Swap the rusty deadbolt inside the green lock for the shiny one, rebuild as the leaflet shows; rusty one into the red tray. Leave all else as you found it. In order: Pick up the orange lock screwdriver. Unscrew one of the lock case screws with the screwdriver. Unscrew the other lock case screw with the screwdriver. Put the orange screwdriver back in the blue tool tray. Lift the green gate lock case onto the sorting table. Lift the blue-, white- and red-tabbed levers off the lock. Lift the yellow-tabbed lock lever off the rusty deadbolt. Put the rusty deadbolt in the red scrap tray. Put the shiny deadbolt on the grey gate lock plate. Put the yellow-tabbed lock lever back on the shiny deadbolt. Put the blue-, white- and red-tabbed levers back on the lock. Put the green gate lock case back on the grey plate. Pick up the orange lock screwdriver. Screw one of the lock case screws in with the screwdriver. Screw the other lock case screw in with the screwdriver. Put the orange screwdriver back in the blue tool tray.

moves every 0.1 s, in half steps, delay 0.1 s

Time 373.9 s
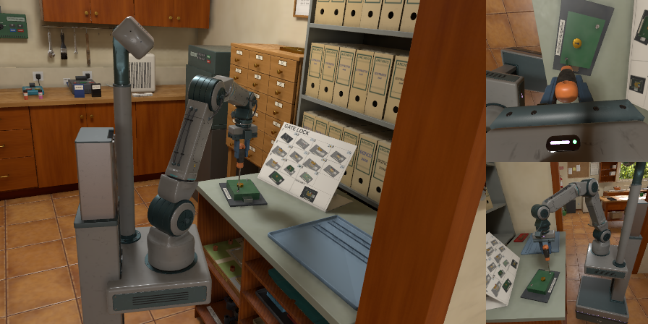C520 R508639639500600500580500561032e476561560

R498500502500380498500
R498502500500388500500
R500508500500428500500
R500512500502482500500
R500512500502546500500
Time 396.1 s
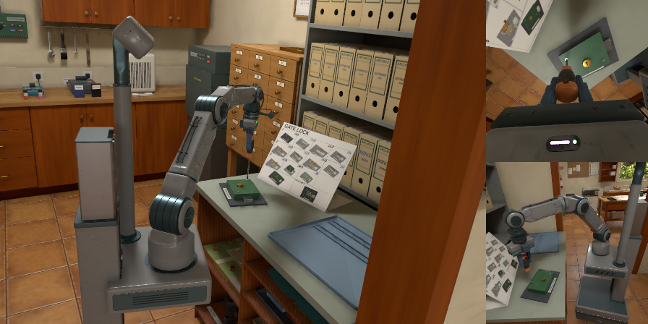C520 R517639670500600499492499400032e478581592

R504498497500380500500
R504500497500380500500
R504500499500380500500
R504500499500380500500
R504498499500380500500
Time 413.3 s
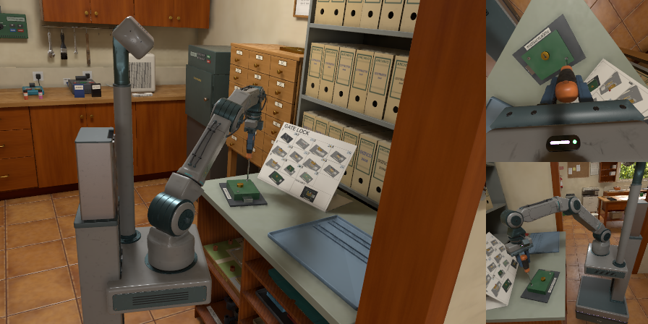C520 R518639671500600499512501599032e492584588

R500512498502480500500
R500510498500544500500
R502506498500594500500
R502506498498618500500e473492509
R502506498498622500500
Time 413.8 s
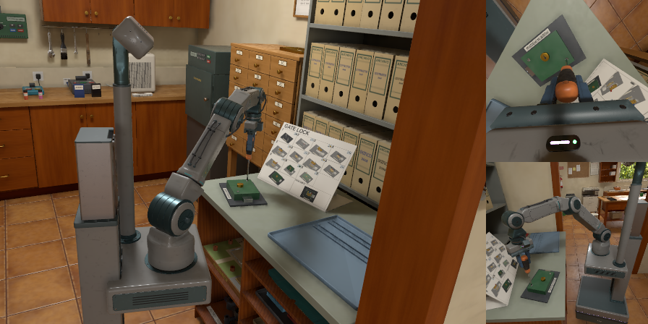C520 R518640671499600500535500594032e492583587

R500506498498624498500
R499506496498624498500
R499506496500622498500
R499506496498622498500
R498506498498624500500
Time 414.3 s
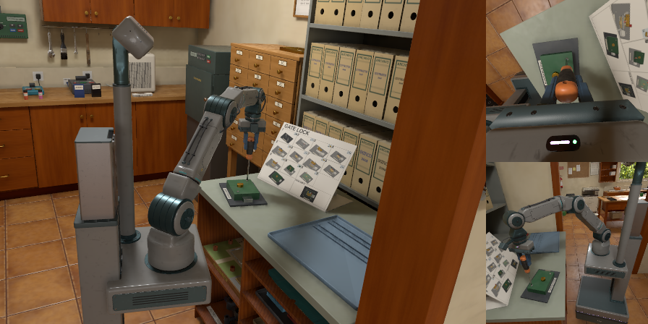C520 R518641670500600501599500511032e486581588

R498506498498624500500
R498506498498622500500
R498506500498622500500
R498506500498624500500
R498506500498624500500
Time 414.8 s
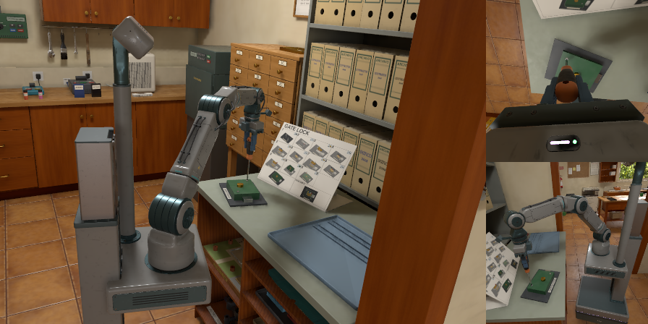C520 R517641670500600501554501416032e480581590

R498506500498624500500
R498506502498622500500
R498506502498622500500
R500506502498624500500
R500506502498624500500
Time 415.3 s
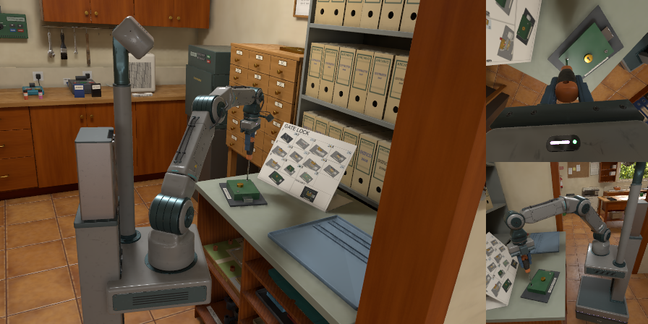C520 R517641671500600501449500414032e476581593

R500506502498622500500
R500506502498622500500
R502506502498616500500
R502506502498574500500
R500506500
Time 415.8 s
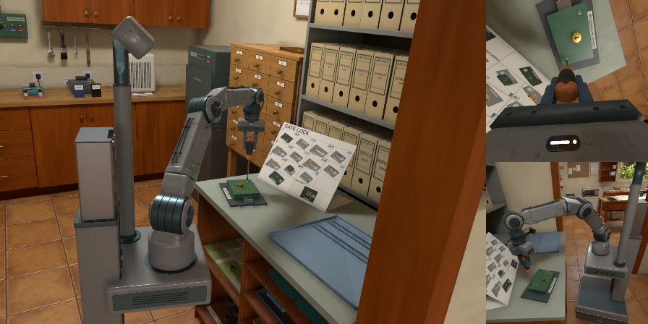C520 R517641671500600500400500502032e472583596

R500506498500506500500
hold
R500506500
R500504500
R500498500
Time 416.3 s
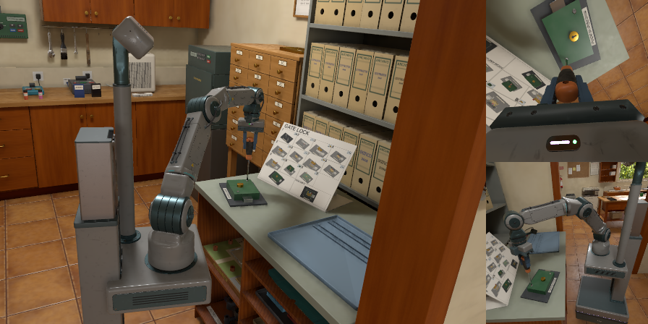C520 R517641671500600500400500507032e471583596

R500492500500494500500
R498490498500452500500
R497492496500408500500
R499498496500384500500
R500500498500380500500
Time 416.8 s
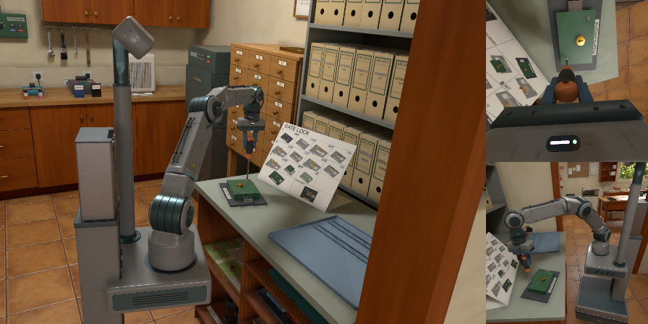C520 R517640671500600500407500463032e473583595

R499498496500380500500
R499498496500380500500e509494492
R499500496500380500500
R499500496500380500500
R503498495500380500500
